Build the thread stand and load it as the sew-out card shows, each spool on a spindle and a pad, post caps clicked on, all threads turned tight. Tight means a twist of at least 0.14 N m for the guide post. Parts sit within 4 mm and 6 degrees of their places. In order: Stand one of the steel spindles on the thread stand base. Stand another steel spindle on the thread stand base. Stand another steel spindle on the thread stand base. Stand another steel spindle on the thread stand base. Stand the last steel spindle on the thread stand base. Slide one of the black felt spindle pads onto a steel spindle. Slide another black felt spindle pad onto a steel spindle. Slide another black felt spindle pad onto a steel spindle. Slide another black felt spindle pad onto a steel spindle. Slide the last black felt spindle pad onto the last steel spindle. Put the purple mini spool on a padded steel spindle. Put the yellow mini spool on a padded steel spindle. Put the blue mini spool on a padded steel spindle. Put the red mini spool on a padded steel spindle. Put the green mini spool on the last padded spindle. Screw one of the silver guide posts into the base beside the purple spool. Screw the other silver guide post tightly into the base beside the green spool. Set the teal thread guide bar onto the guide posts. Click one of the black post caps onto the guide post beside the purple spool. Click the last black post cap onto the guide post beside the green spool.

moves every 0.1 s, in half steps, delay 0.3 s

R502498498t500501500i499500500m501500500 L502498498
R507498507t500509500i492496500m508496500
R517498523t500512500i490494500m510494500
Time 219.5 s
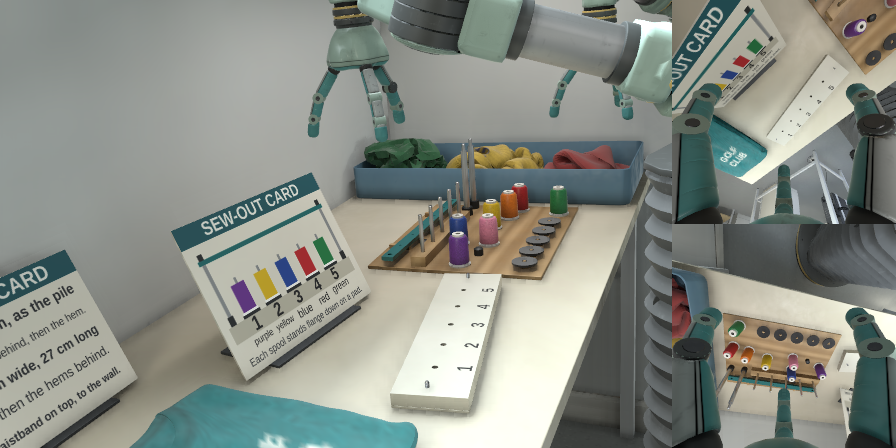C517 R614561593500600500430500429142t500418647i571541647m429541647e674521623 L502546529500600500570500571142t500582647i571459647m429459647e526504464

R531496547t500511500i491494500m509494500
R548496572t500508499i491495499m509495499
R559496592t500506500i491495500m509495500
R567496605t500505500i491495500m509495500
R571496611t500506500i490494500m510494500
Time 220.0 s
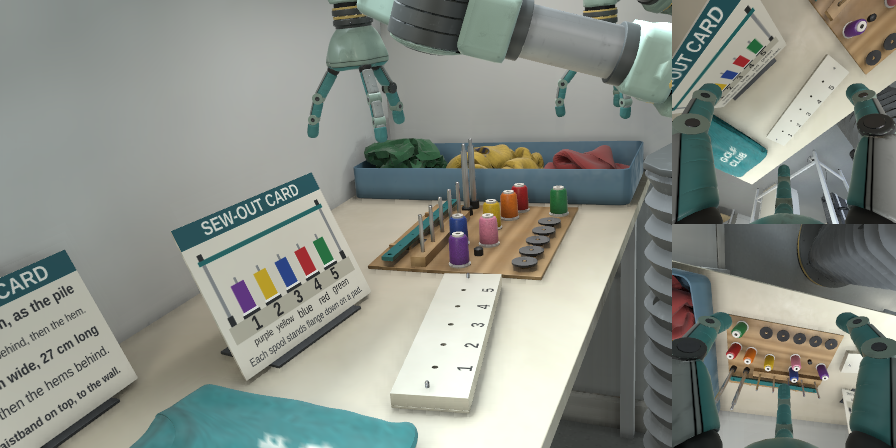C517 R616561596500600500430500429124t500430647i561535647m439535647e678521624 L502546529500600500570500571142t500582647i571459647m429459647e526504464

R572496614t500507500i490494500m510494500
R571496611t500508500i490494500m510494500
R571496611t500508500i490494500m510494500
R571496611t500508500i490494500m510494500
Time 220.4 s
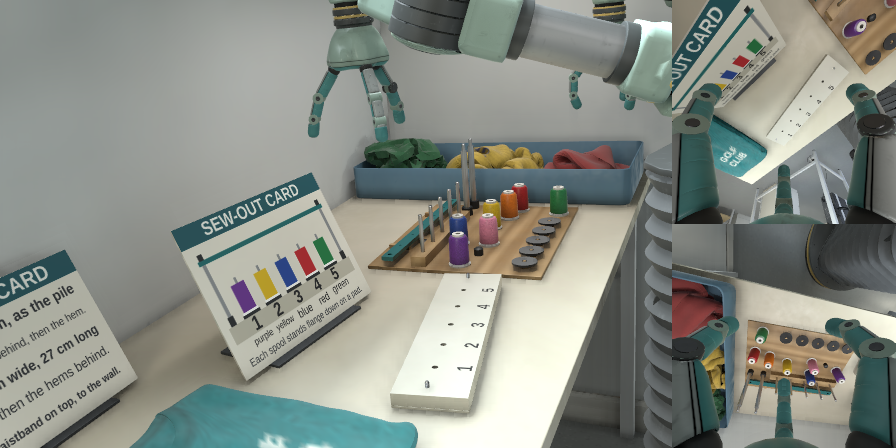C517 R626561613500600499430500429102t500437647i550529647m450529647e693520624 L502546529500600500570500571142t500582647i571459647m429459647e526504464

R571496611t500508500i490494500m510494500
R569496607t500508500i489494500m511494500
R566494603t500511500i489494500m511494500
R554494585t500512500i489494500m511494500
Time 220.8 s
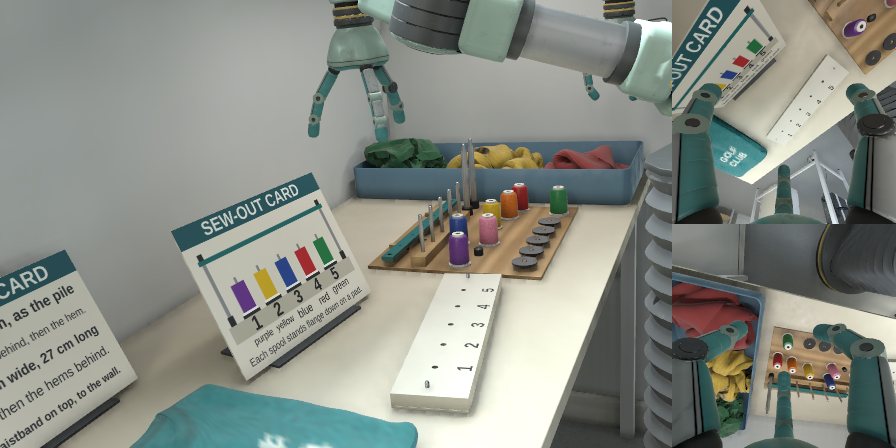C517 R638560633500600499430499429077t500447647i538522647m462522647e706520622 L502546529500600500570500571142t500582647i571459647m429459647e526504464

R539496562t500512500i489494500m511494500
R525496536t500512500i490494500m510494500
R512496516t500513500i495497500m505497500
Rt500513500i496497500m504497500
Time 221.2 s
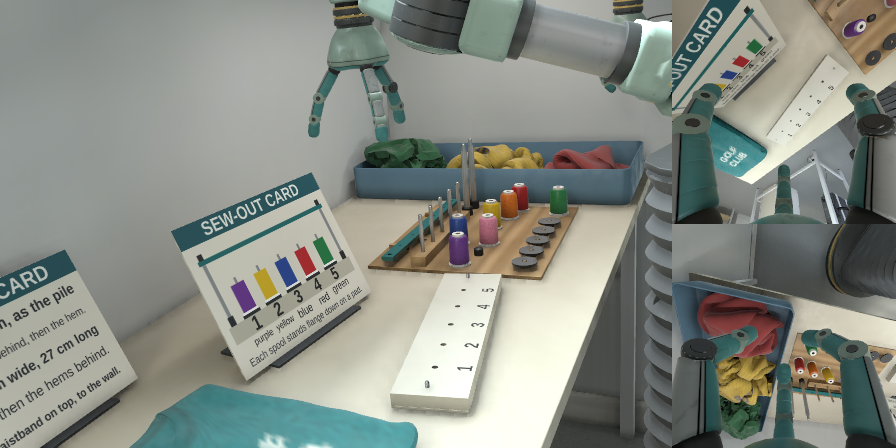C517 R649560651500600499430499429050t500460647i525515647m475515647e711519621 L502546529500600500570500571142t500582647i571459647m429459647e526504464

Rt500505500i497498499m503498499
Rt500505497i489494495m511494495
Rt500505500i499500500m501500500
Rt500506498i495497497m505497497
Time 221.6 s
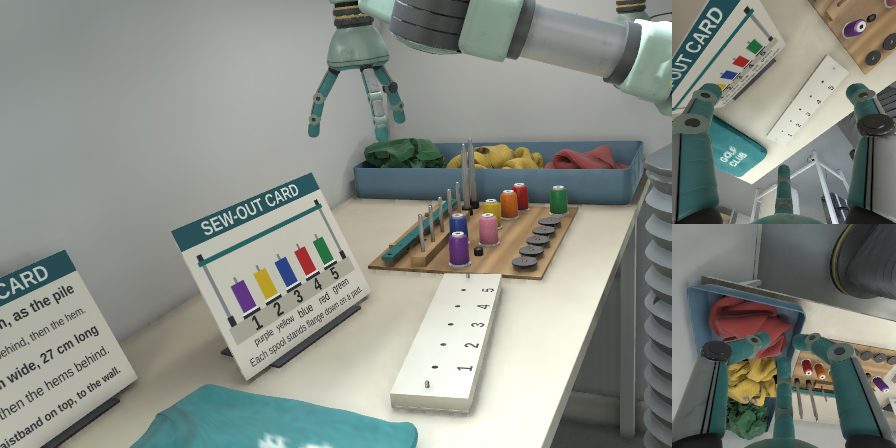C517 R652560656500600500430500429026t500476647i517510647m483510647e711518621 L502546529500600500570500571142t500582647i571459647m429459647e526504464

Rt500510497i491495495m509495495
R501496496t500500501i504502502m496502502
R501494494i507504503m493504503
hold
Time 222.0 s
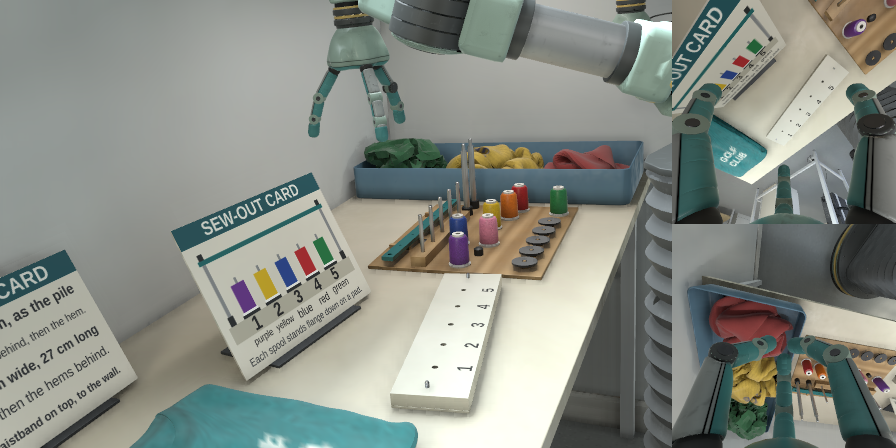C517 R652560656500600500430500429013t500482646i512507645m488507645e711518621 L502546529500600500570500571142t500582647i571459647m429459647e526504464

hold
hold
hold
B500500505
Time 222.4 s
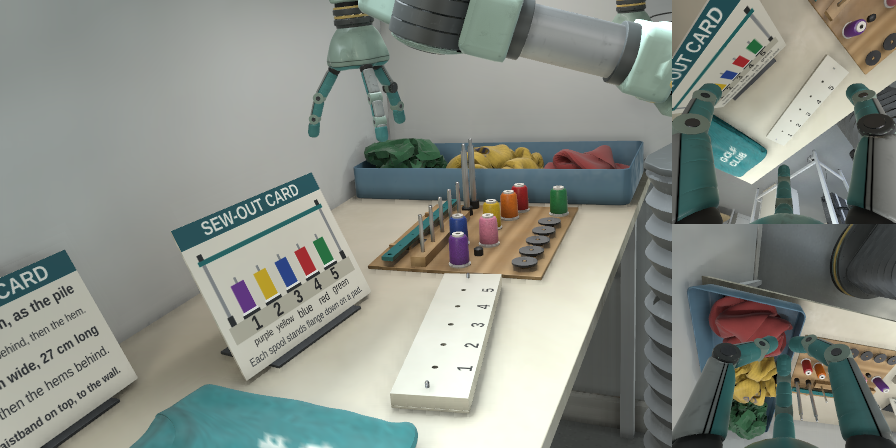C517 R652560655500600500430500429017t500483647i514508646m486508646e711518621 L502546529500600500570500571142t500582647i571459647m429459647e526504464

B500501515
B499501526
B499502536
B499503545
B498503555
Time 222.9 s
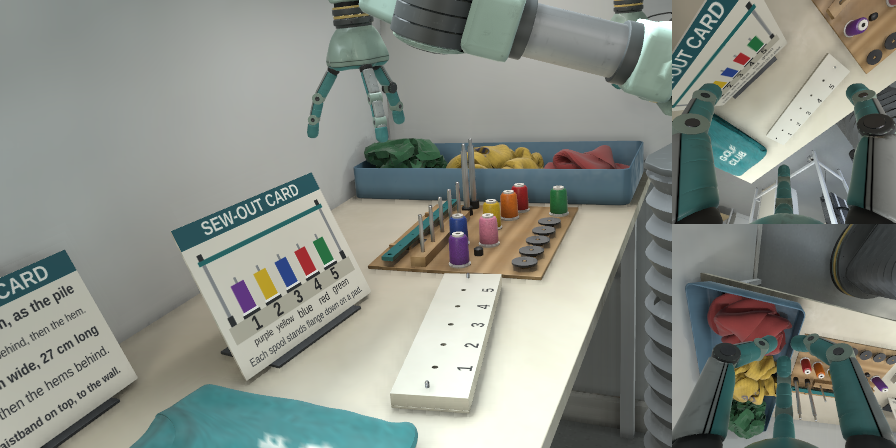C517 R649560655500600500431500428019t500482647i515509646m485509646e709518621 L502546526500600500569500572142t500582647i571459647m429459647e526504462

B498503563
B498504570
B498504575
B497504579
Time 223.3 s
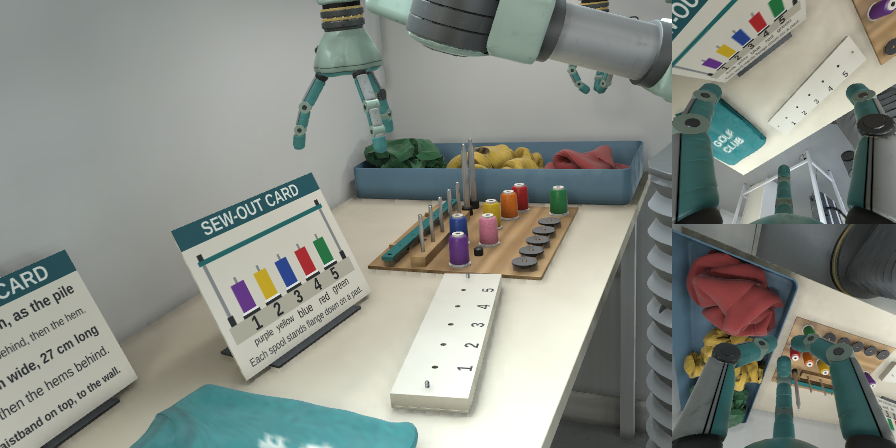C517 R628560652500600500441500420019t500482647i515509646m485509646e691518626 L498546505500600500559500581142t500582647i571459647m429459647e530504444

B497504582
B497504583
B497504583
B498505581
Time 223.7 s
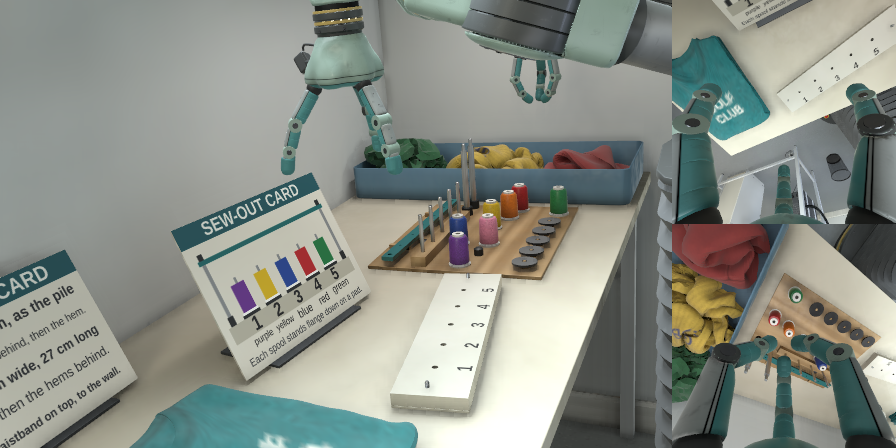C517 R593560640500600500459500409019t500482647i515509646m485509646e661518628 L497546469500600500541500591142t500582647i571459647m429459647e542504416

B498504578
B498504574
B498504568
B498503560
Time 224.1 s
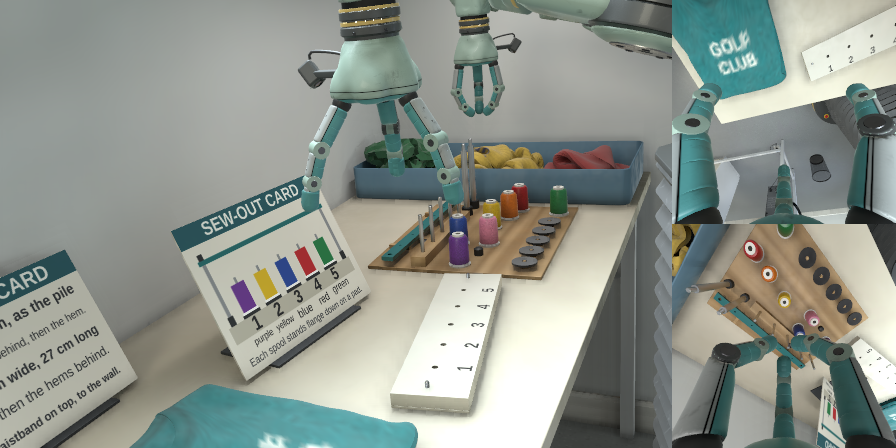C517 R559560618500600500482500402019t500482647i515509646m485509646e627518623 L506546429500600500518500598142t500582647i571459647m429459647e562504389

B498502552
B498502543
B499502534
B500501523
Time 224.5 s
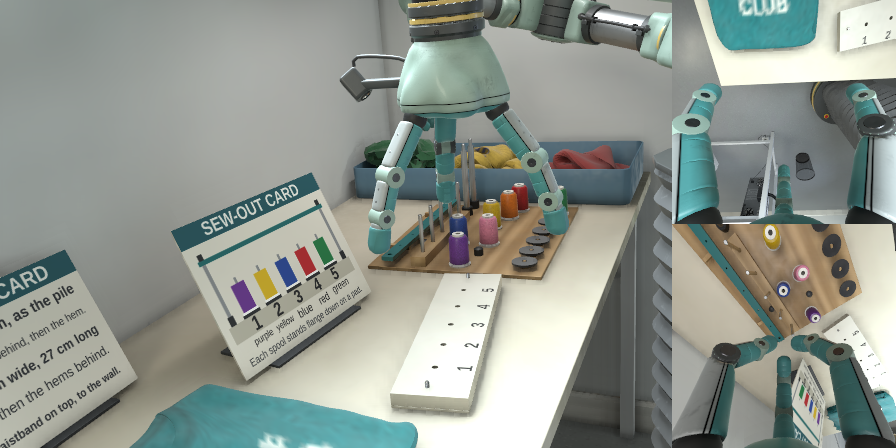C517 R536560597500600500500500400019t500482647i515509646m485509646e600518613 L519546402500600500500500600142t500582647i571459647m429459647e583504370

B500501512
hold
hold
hold
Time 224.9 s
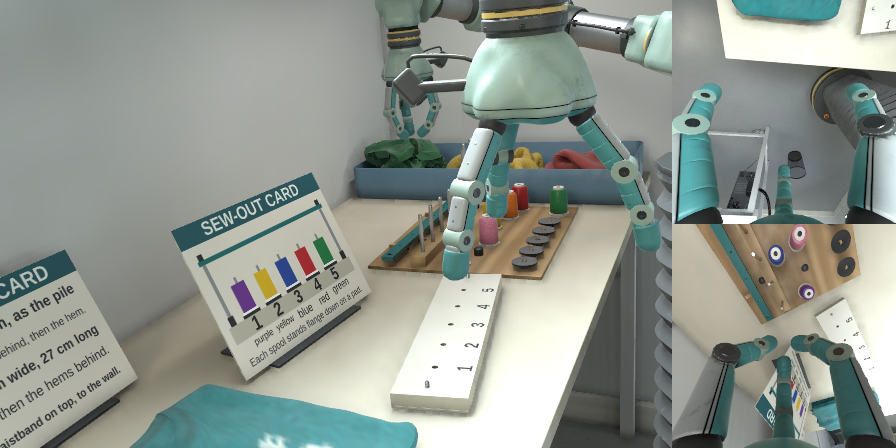C517 R524559580500600500513500401019t500482647i515509646m485509646e587518605 L530546384500600500487500599142t500582647i571459647m429459647e596504363

hold
hold
R502498498
R507504505
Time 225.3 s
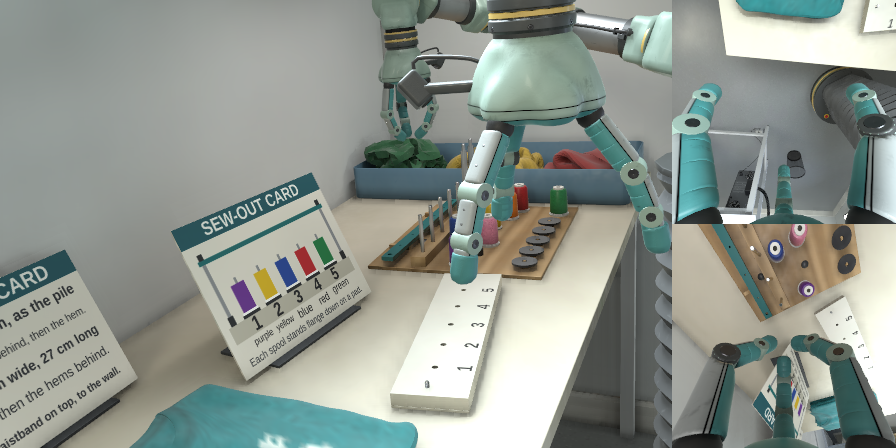C517 R523560579500600500513500401019t500482647i515509646m485509646e587518605 L531546384500600500487500599142t500582647i571459647m429459647e596504362

R510514514
R514546518500504500500
R514578518
R510608512500506500500
R507620509
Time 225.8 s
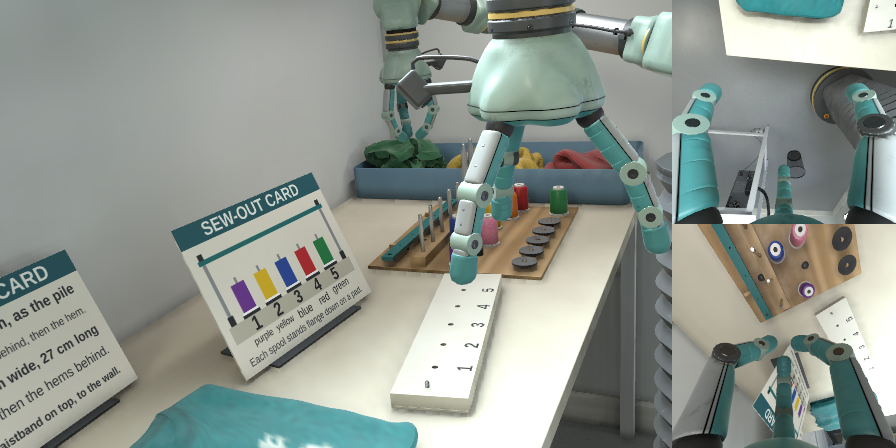C517 R524561580500600500513500401019t500482647i515509646m485509646e588519605 L531546383500600500487500599142t500582647i571459647m429459647e596504362

R506618503500504502500
R506608501
R504584499
R504560501
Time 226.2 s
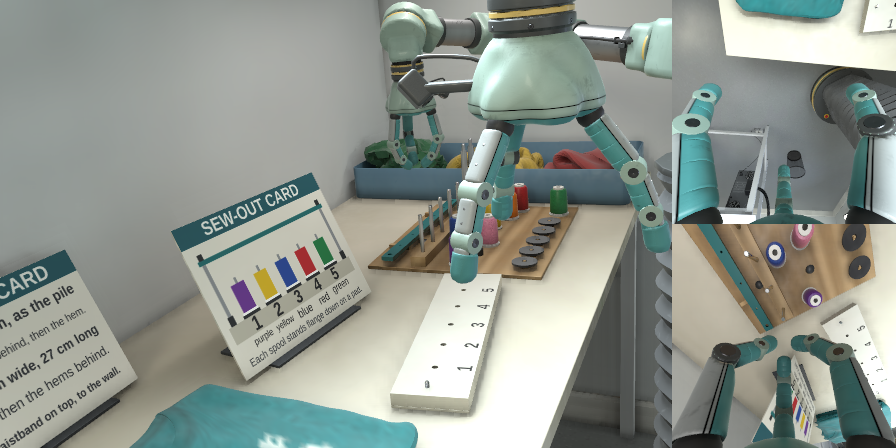C517 R525577583500600500510500401019t500482647i515509646m485509646e590527609 L531546384500600500487500599142t500582647i571459647m429459647e596504362

R502532498500500500500
hold
R502500498
hold
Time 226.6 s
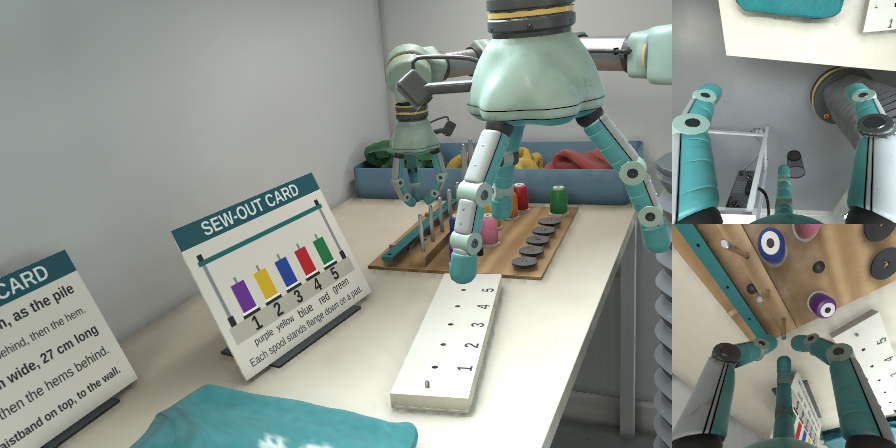C517 R525593583500600500509500400019t500482647i515509646m485509646e591535610 L531546384500600500487500599142t500582647i571459647m429459647e596504362

hold
R502508500
R502520500
R500534498
R500540498
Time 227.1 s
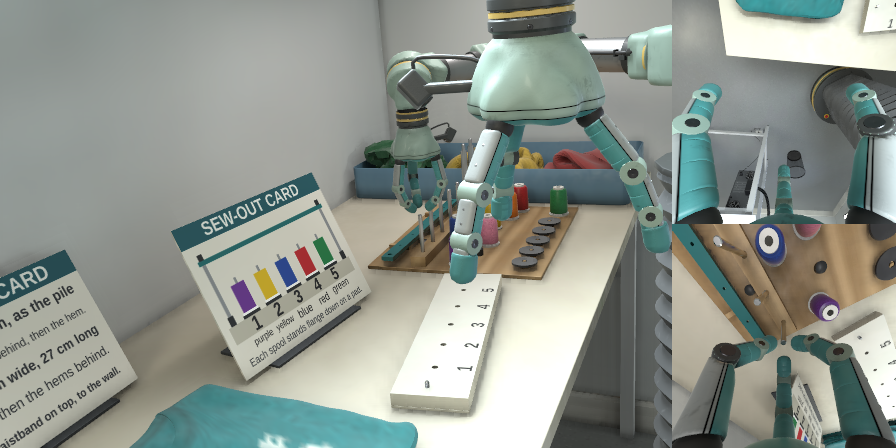C517 R525595583500600500509500400019t500482647i515509646m485509646e591535610 L531546384500600500487500599142t500582647i571459647m429459647e596504362

R500540498
R502532500
R502518498
hold
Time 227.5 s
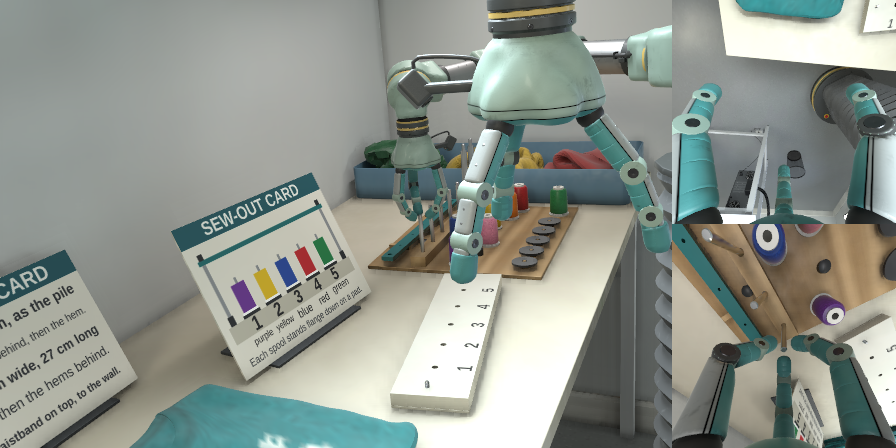C517 R525600583500600500509500400019t500482647i515509646m485509646e591537609 L531546384500600500487500599142t500582647i571459647m429459647e596504362

R502500498
hold
hold
Rt500506500i496498500m504498500
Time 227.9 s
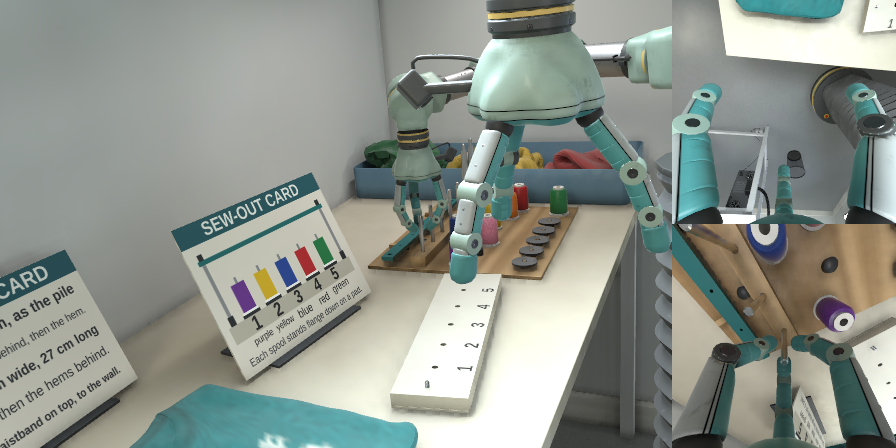C517 R525605583500600500509500400019t500482647i516509646m485509646e591539609 L531546384500600500487500599142t500582647i571459647m429459647e596504362

hold
Rt500506500i496498500m504498500
Rt500506500i496497500m504497500
Rt500506500i496498500m504498500
Rt500506500i496497500m504497500
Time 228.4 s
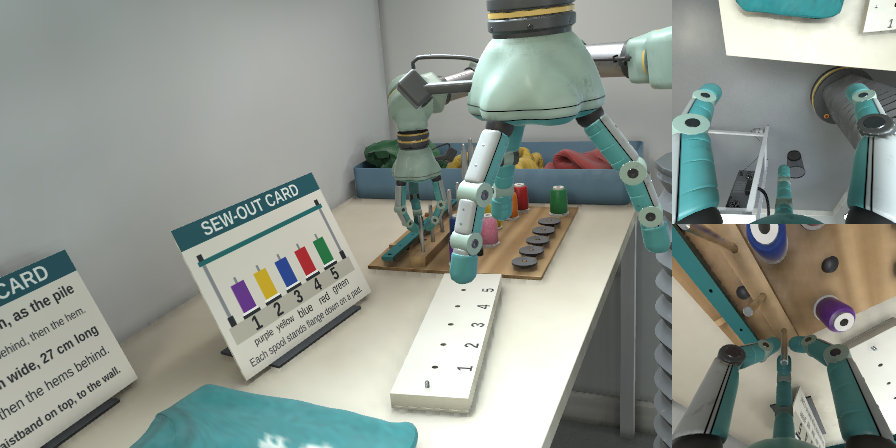C517 R525605583500600500509500400012t500488647i513507647m487507647e591539609 L531546384500600500487500599142t500582647i571459647m429459647e596504362

Rt500502499i498499499m502499499
Rt500504497i494496496m506496496
Rt500507495i490494493m510494493
hold
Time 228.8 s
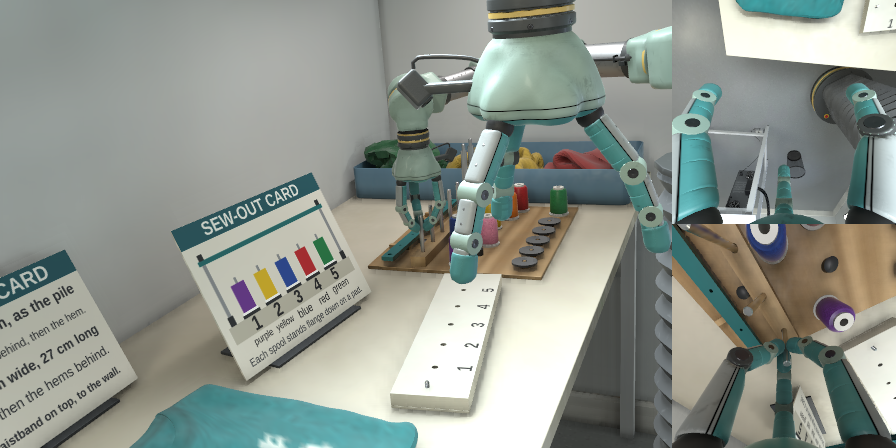C517 R525605583500600500509500400004t500493648i510506647m490506647e591539609 L531546384500600500487500599142t500582647i571459647m429459647e596504362

Ri491495495m509495495
R502498498
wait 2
R502486498
R502470498
R501456482
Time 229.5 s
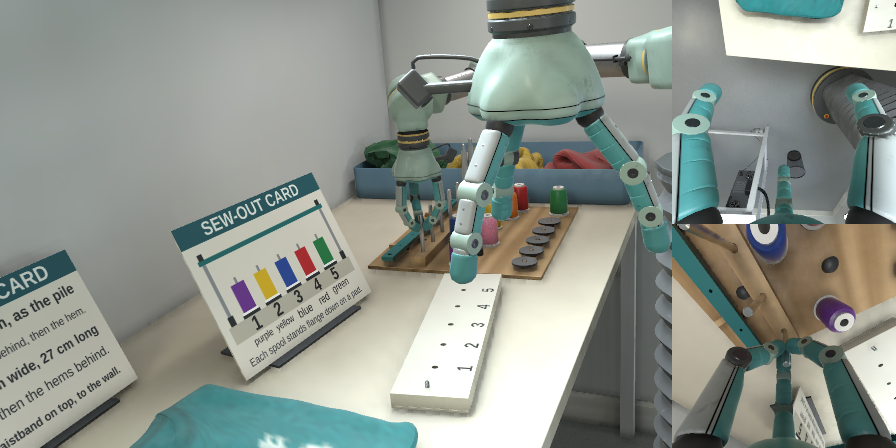C517 R525605583500600500509500400002t500493646i509505646m491505646e591539609 L531546384500600500487500599142t500582647i571459647m429459647e596504362

R499450451
R496458417
R494470388
R493484372
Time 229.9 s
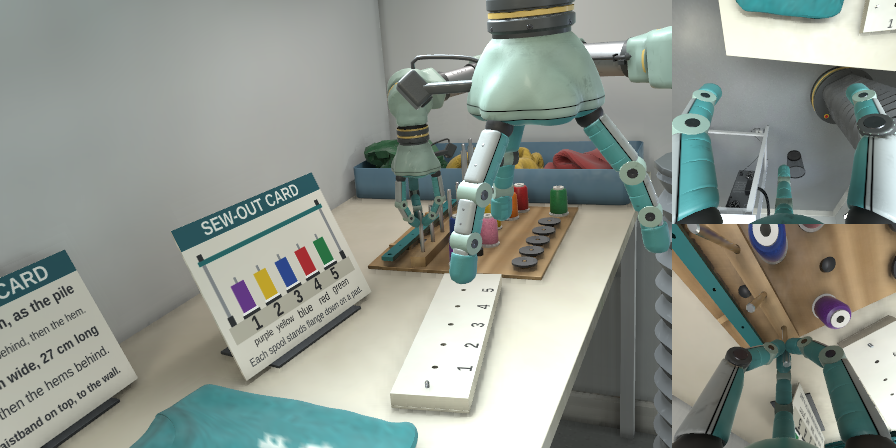C517 R525602583500600500509500400002t500493646i509505646m491505646e591538609 L531546384500600500487500599142t500582647i571459647m429459647e596504362

R491490365e430498441
R492492363
R493492366
R493494366
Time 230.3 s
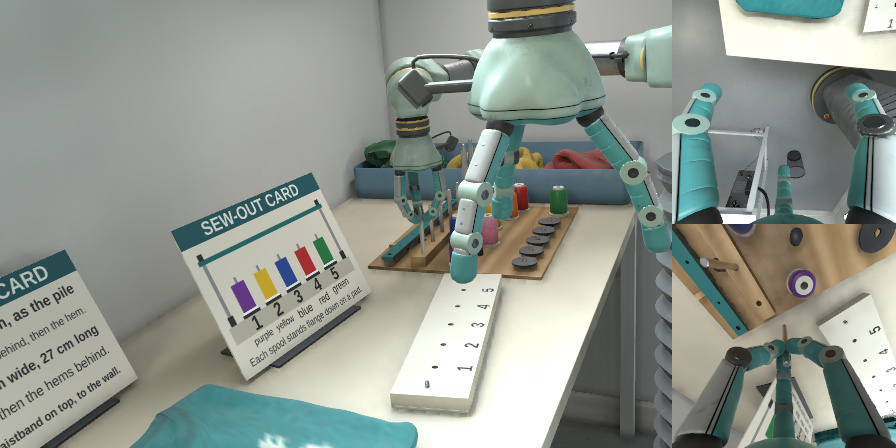C517 R524597566500600500509500400002t500493646i509505646m491505646e584537604 L531546384500600500487500599142t500582647i571459647m429459647e596504362

R493494366
R491494365i490496495m510496495
R493492366
R493492366
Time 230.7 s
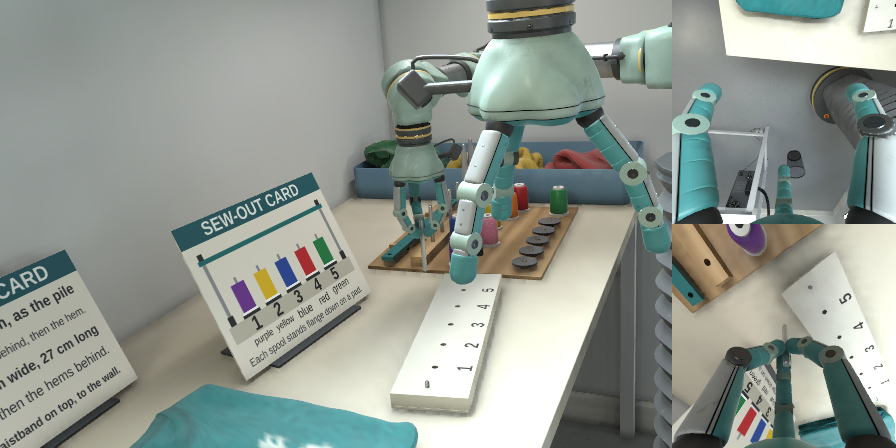C517 R522596543500600500509500400002t500493646i509505646m491505646e572537593 L531546384500600500487500599142t500582647i571459647m429459647e596504362

R493492366
R491494365
R491494367
R493492368
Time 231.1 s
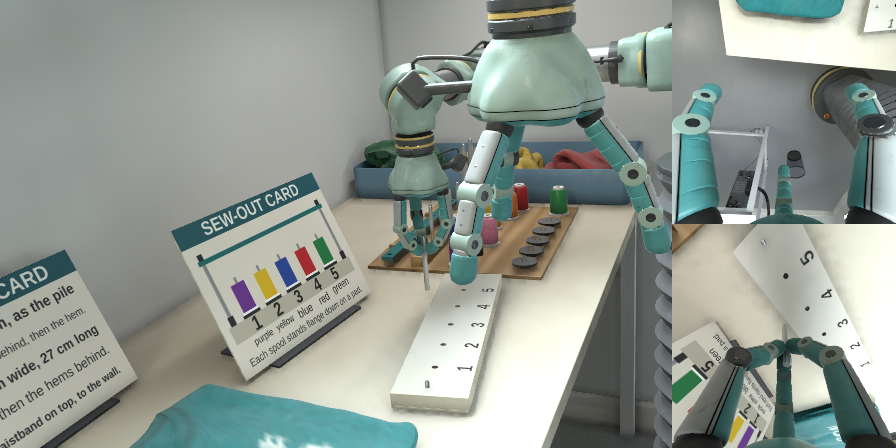C517 R521595523500600500509500400002t500493646i509505646m491505646e561538578 L531546383500600500487500599142t500582647i571459647m429459647e596504362

R493492368
R495492370
R494496378
R494500400
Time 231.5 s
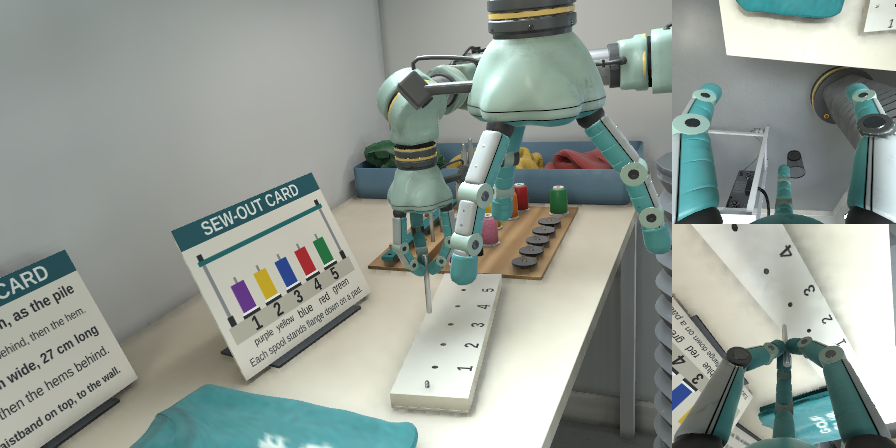C517 R519595497500600500509500400002t500493646i509506646m491505646e553538559 L531546383500600500487500599142t500582647i571459647m429459647e597504362

R496508431
R500510462
R502508484
hold
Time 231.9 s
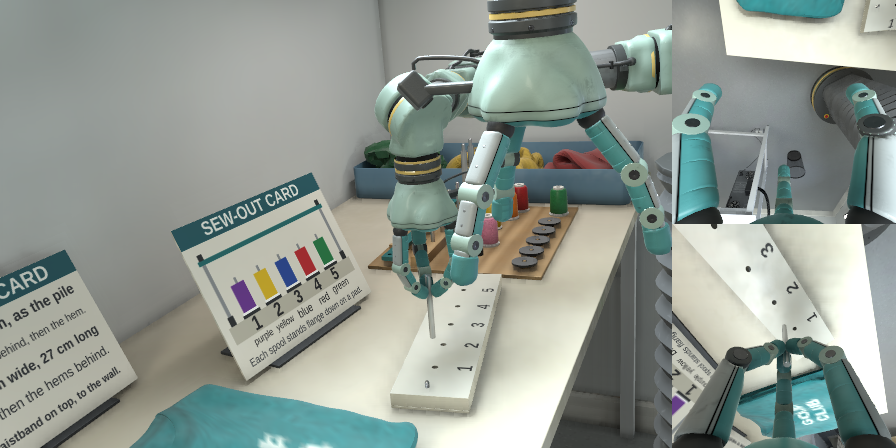C517 R517594476500600500509500400002t500493646i509506646m491505646e550537538 L531547383500600500487500599142t500582647i571459647m429459647e597504362

hold
hold
R502498502500500502500
hold
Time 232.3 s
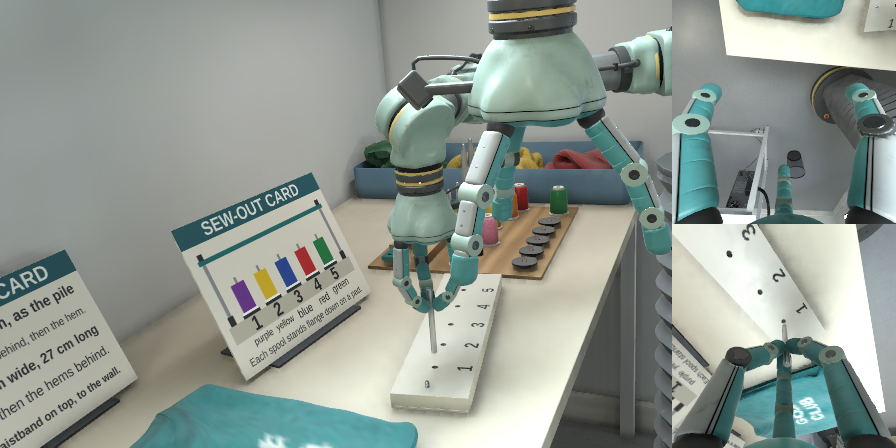C517 R517596470500600500509500400002t500493646i509506646m491505646e549538533 L531546383500600500487500599142t500582647i571459647m429459647e597504362

hold
R503510508496500499500
R502520512492500499500
R502526512492500499500
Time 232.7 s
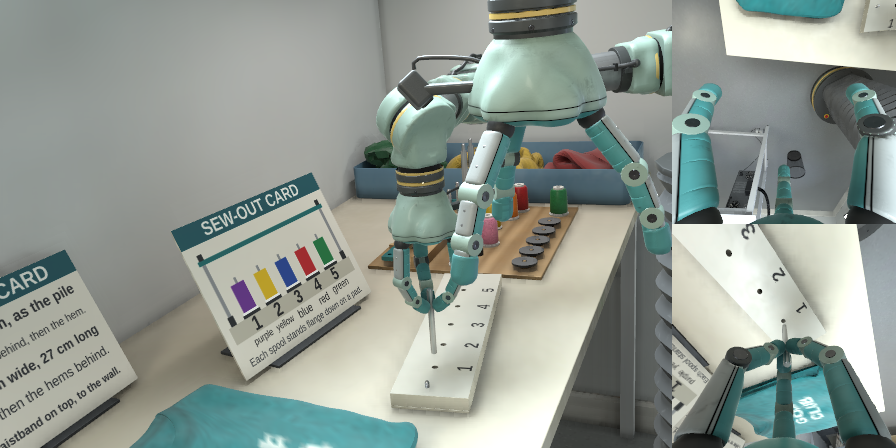C517 R517596470500600500509500400002t500493646i509506646m491505646e549538533 L531546383500600500487500599142t500582647i571459647m429459647e597504362

R501520508
R502514502
R502512500
R504514501
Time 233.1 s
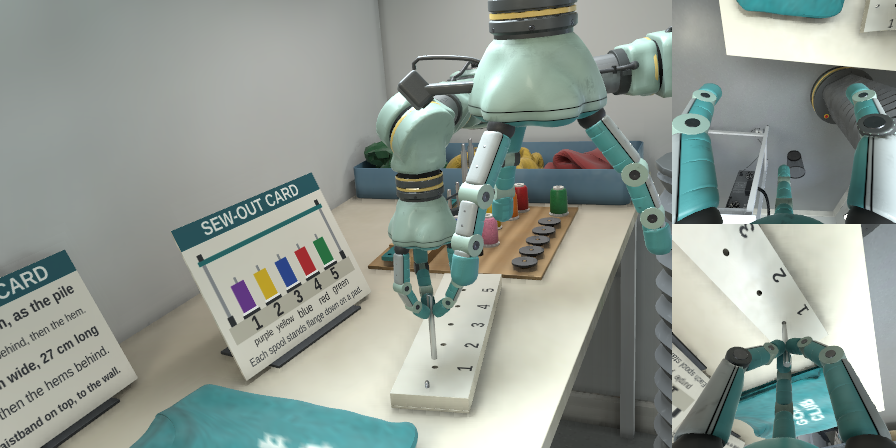C517 R517599471500600497509497400002t500493646i509506646m491505646e550541536 L531546383500600500487500599142t500582647i571459647m429459647e597504362

R504518503
R504518503
R502516502
R502510502
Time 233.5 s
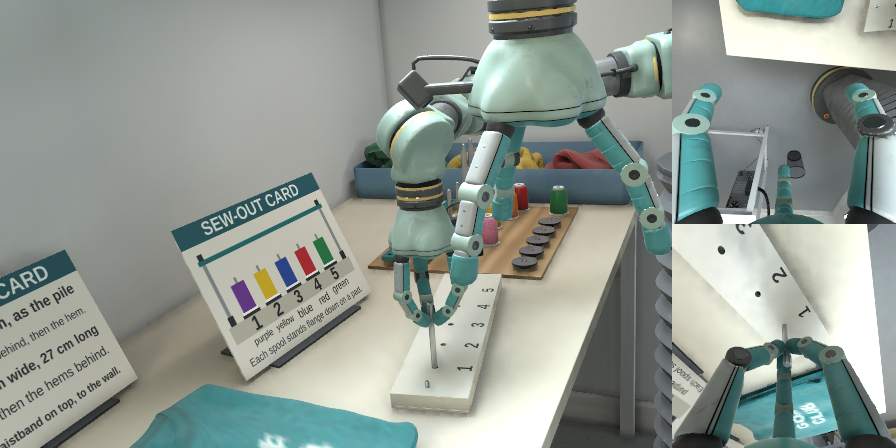C517 R517602471500600496509496400002t500493646i509506646m491505646e550543536 L531546383500600500487500599142t500582647i571459647m429459647e597504362

R502508502
hold
hold
hold
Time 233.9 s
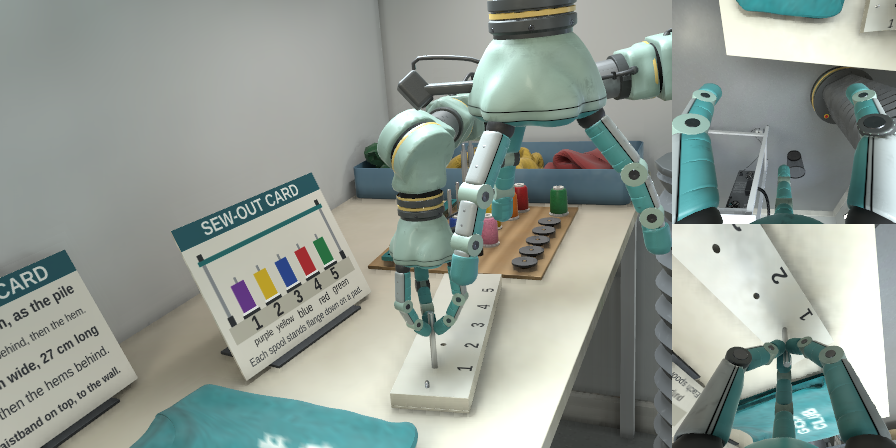C517 R517605472500600496509496400002t500493646i509506646m491505646e550546536 L531546383500600500487500599142t500582647i571459647m429459647e597504362

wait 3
R503496505
hold
hold
Rt500505497i490495494m511496494
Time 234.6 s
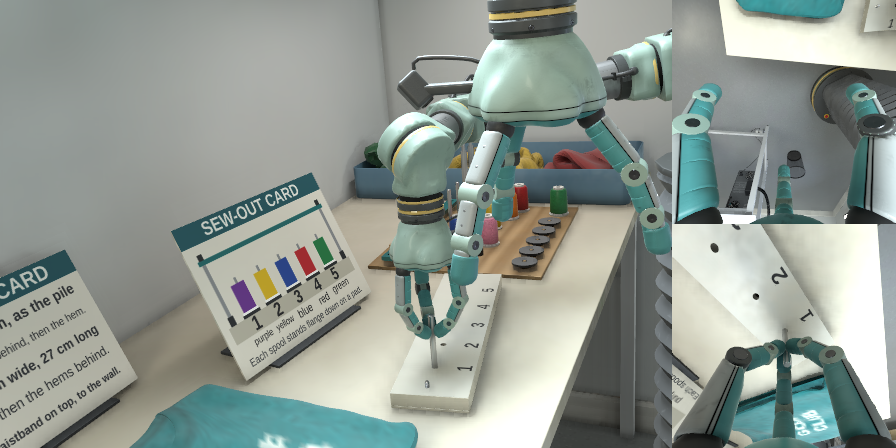C517 R517606472500600496509496400002t500493646i509506646m491505646e550546536 L531546383500600500487500599142t500582647i571459647m429459647e597504362

hold
hold
R502496502t500503499i495498498m505498498
R502492502t500501500i500501500m500500501
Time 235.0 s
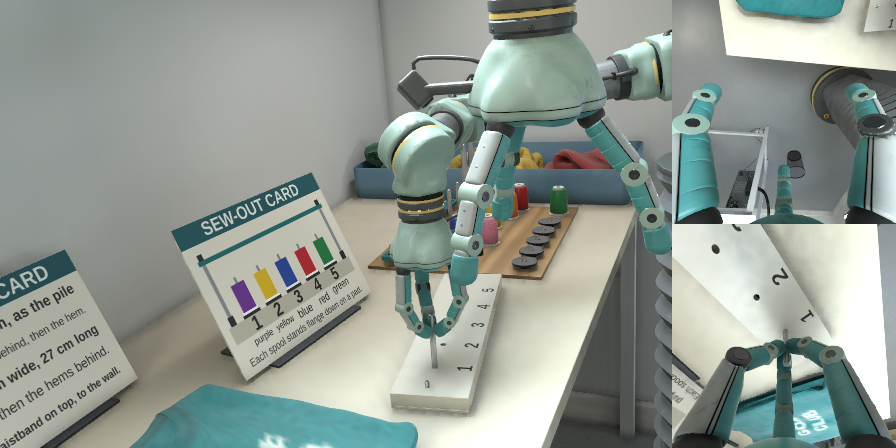C517 R517606472500600496509496400002t500493646i509505646m491506646e550546537 L531546383500600500487500599142t500582647i571459647m429459647e597504362

R502476502t500499500i501501500m499501500
R503458507t500497500i502501500m498501500
R506442527t500496499i503502499m497502499
R508438554t500492500i505503500m495503500
R513452591
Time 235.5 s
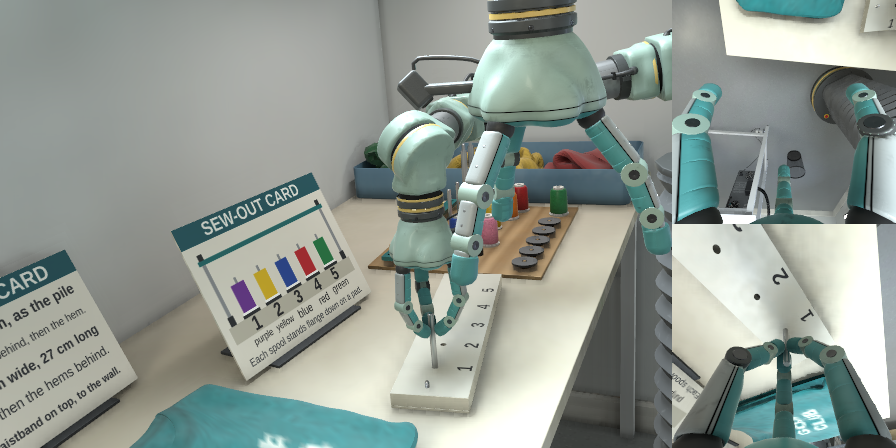C517 R517605472500600496509496400005t500492647i511506647m490506647e550545537 L531546383500600500487500599142t500582647i571459647m429459647e597504362

R515472617i502501500m498501500
R519488634t500498500
R518494640
R520496640502500500500
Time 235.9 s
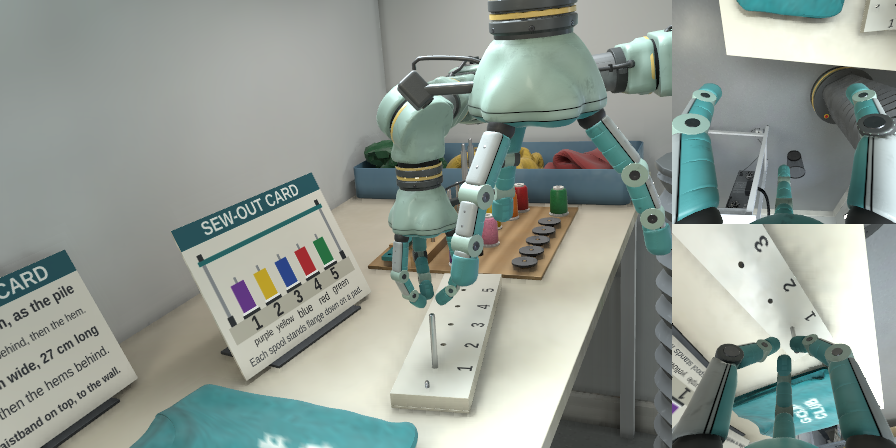C517 R517597477500600496509496401015t500486646i514508646m486508646e550539544 L531547383500600500487500599142t500582647i571459647m429459647e597504362

R520496638
R520496638
R518494638502500498500
R518494638
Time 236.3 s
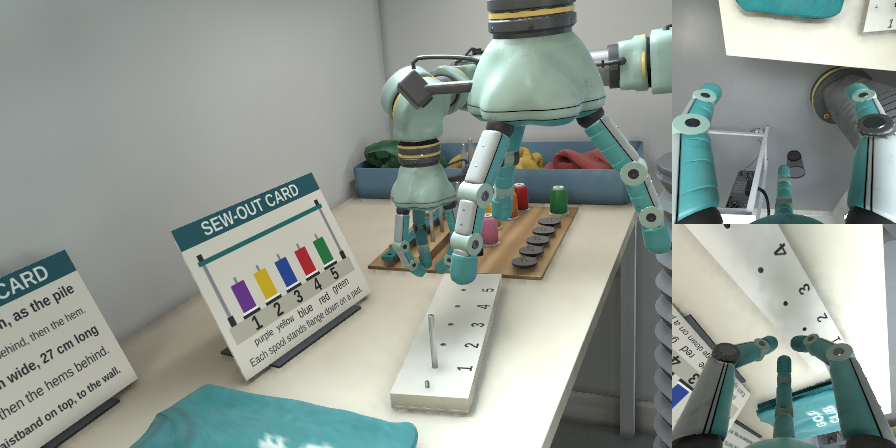C517 R520594502499600496509496400018t500483646i515509646m485509646e556539566 L531546383500600500487500599142t500582647i571459647m429459647e597504362

R518496638502500498500
R520496636
R520496636502500500500
R520494636502500500500
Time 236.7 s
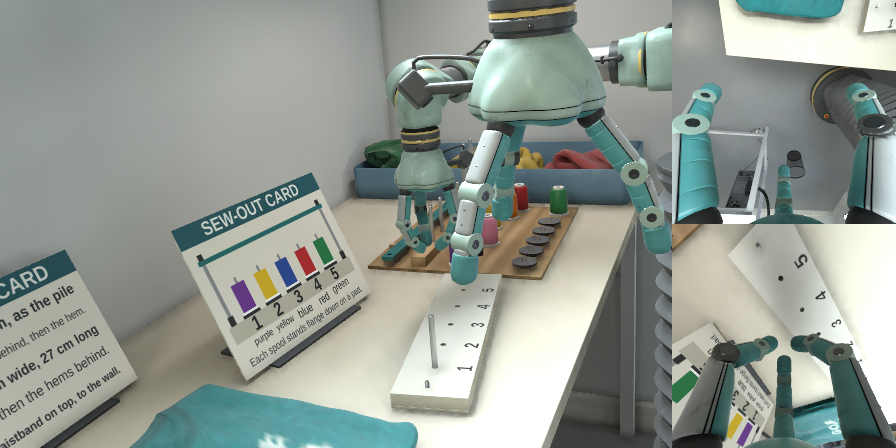C517 R523594526500600497509497400018t500483646i515509646m485509646e565537584 L531546383500600500487500599142t500582647i571459647m429459647e597504362

R518494636
R518496638
R518496638502500500500
R518496638
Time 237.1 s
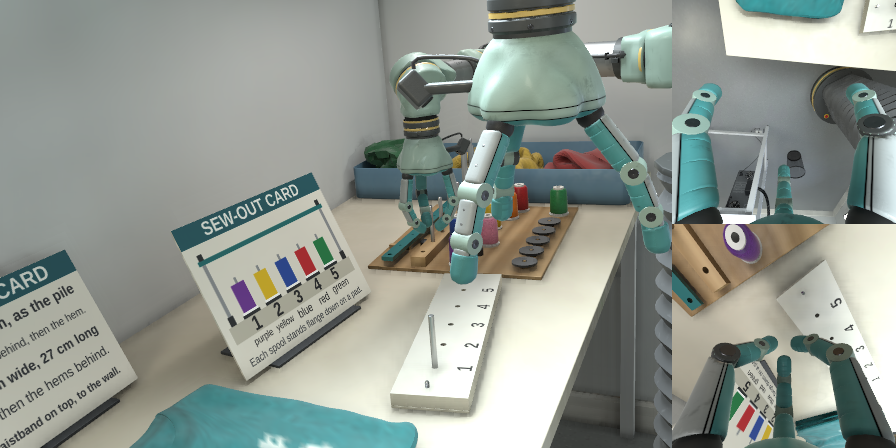C517 R526594546500600498509498400018t500483646i515509646m485509646e578536599 L531546384500600500487500599142t500582647i571459647m429459647e596504362

R519494634504500501500
R519496630
R517498618
R513506589
